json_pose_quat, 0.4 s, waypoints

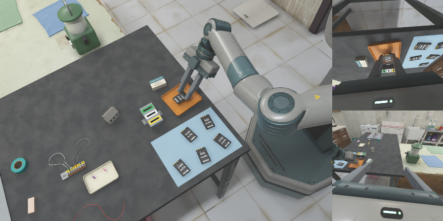R 420 -532 228, 90 16 -41, 14 -99 -8, 128. L 602 -201 37, 55 13 -83, -22 97 1, 33. Camera 794 302 859, -10 -49 -87, -91 39 -11
{"right": {"position": [0.420, -0.532, 0.228], "rotation": [0.073, -0.840, -0.037, -0.537], "gripper": 0.128}, "left": {"position": [0.602, -0.201, 0.037], "rotation": [0.292, -0.107, 0.950, 0.036], "gripper": 0.033}}

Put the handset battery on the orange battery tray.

{"right": {"rotation": [0.072, -0.839, -0.037, -0.538]}, "left": {"position": [0.603, -0.201, 0.028], "rotation": [0.293, -0.108, 0.949, 0.031], "gripper": 0.023}}
